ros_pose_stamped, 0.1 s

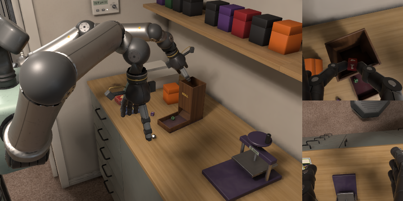R 399 -265 1213, 0 0 -100, 0 100 0, 126, tips 0 -75 145, 23 74 147, 0 74 147, -23 74 147. L 824 109 1119, 51 -9 -85, -28 -96 -7, 12, tips 0 15 145, 23 -90 139, 0 -15 146, -23 -83 143. Camera 112 -949 1724, 38 78 -50, 90 -44 0
right_pose: {position: {x: 0.3995, y: -0.2648, z: 1.2135}, orientation: {x: -0.001, y: -1.000, z: 0.000, w: 0.002}}
right_gripper: {position: 0.1261}
right_thumb: {thumb_x: 0.0000, thumb_y: -0.0753, thumb_z: 0.1451}
right_index: {index_x: 0.0230, index_y: 0.0737, index_z: 0.1467}
right_middle: {middle_x: 0.0000, middle_y: 0.0737, middle_z: 0.1467}
right_ring: {ring_x: -0.0230, ring_y: 0.0737, ring_z: 0.1467}
left_pose: {position: {x: 0.8237, y: 0.1092, z: 1.1195}, orientation: {x: 0.952, y: -0.144, z: 0.270, w: 0.004}}
left_gripper: {position: 0.0117}
left_thumb: {thumb_x: 0.0000, thumb_y: 0.0148, thumb_z: 0.1446}
left_index: {index_x: 0.0230, index_y: -0.0903, index_z: 0.1392}
left_middle: {middle_x: 0.0000, middle_y: -0.0147, middle_z: 0.1462}
left_ring: {ring_x: -0.0230, ring_y: -0.0827, ring_z: 0.1430}

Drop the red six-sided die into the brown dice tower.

right_pose: {position: {x: 0.3985, y: -0.2638, z: 1.2141}, orientation: {x: -0.001, y: -1.000, z: 0.001, w: 0.001}}
right_index: {index_x: 0.0230, index_y: 0.0736, index_z: 0.1468}
left_pose: {position: {x: 0.8271, y: 0.1061, z: 1.1165}, orientation: {x: 0.950, y: -0.144, z: 0.278, w: 0.004}}
left_gripper: {position: 0.0000}
left_thumb: {thumb_x: 0.0000, thumb_y: 0.0093, thumb_z: 0.1429}
left_index: {index_x: 0.0230, index_y: -0.0908, index_z: 0.1391}
left_middle: {middle_x: 0.0000, middle_y: -0.0070, middle_z: 0.1439}
left_ring: {ring_x: -0.0230, ring_y: -0.0823, ring_z: 0.1432}
